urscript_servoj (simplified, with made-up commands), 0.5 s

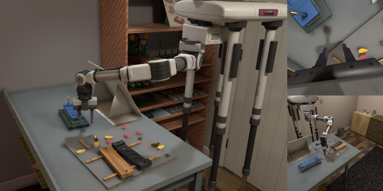R joints -36 95 103 88 -95 -77 58, 802 -63 78, 0 0 -100, -95 32 0, 45. Torso joints 676. Base. Camera 1135 1133 677, -45 -82 -35, -88 47 3
servoj([-0.6344, 1.6514, 1.7973, 1.5334, -1.6597, -1.3480, 1.0196])
rq_move(151)
set_torso([0.676])
set_base([0.000, 0.000, 0.0000])

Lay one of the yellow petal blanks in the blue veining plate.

servoj([-0.8497, 1.6112, 1.8249, 1.5576, -1.6147, -1.3147, 1.3737])
rq_move(179)
set_torso([0.683])
set_base([0.000, 0.000, 0.0001])
